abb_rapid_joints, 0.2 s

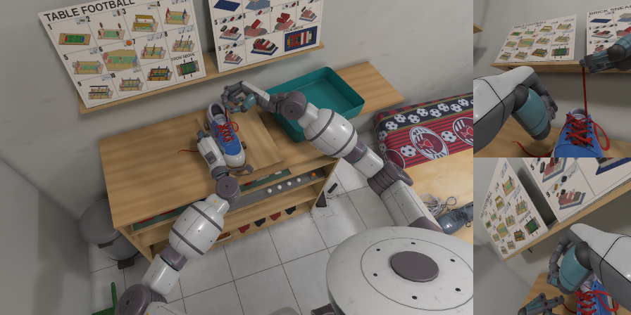R joints 87 30 -41 93 75 -34 56, 887 40 1026, 1 96 -27, 99 3 14, 0, tips 24 49 134, 29 65 136, 9 56 79. L joints 77 40 -59 113 -34 -64 116, 863 103 912, 87 -28 -41, -50 -49 -71, 0, tips 29 -54 100, 26 -60 154, 8 -54 93. Torso joints 316. Base. Camera 176 271 1826, 51 -20 -84, -37 -93 0
T_ROB_R: MoveAbsJ [86.9,29.9,-41.4,93.2,75.5,-34.4,56.1], vmax, fine, tool0;
T_ROB_R: g_MoveTo 0.0;
T_ROB_R: Set_thumb [24.3,49.3,133.7];
T_ROB_R: Set_index [28.5,65.0,135.7];
T_ROB_R: Set_middle [8.8,55.9,78.7];
T_ROB_L: MoveAbsJ [77.4,39.6,-58.7,113.0,-34.4,-63.7,116.1], vmax, fine, tool0;
T_ROB_L: g_MoveTo 0.0;
T_ROB_L: Set_thumb [29.3,-54.2,99.9];
T_ROB_L: Set_index [25.9,-59.9,153.7];
T_ROB_L: Set_middle [8.4,-54.4,93.0];
Set_torso [315.5];
Set_base [0.0,0.0,0.0];

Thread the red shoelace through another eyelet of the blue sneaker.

T_ROB_R: MoveAbsJ [81.7,27.1,-35.9,92.8,88.8,-26.8,43.8], vmax, fine, tool0;
T_ROB_R: g_MoveTo 0.6;
T_ROB_R: Set_thumb [24.9,58.0,128.6];
T_ROB_R: Set_index [29.7,56.3,130.6];
T_ROB_R: Set_middle [8.9,55.9,78.6];
T_ROB_L: Set_thumb [29.2,-54.6,99.7];
T_ROB_L: Set_index [25.9,-60.1,154.2];
T_ROB_L: Set_middle [8.3,-54.3,93.2];
Set_base [0.2,0.0,0.0];
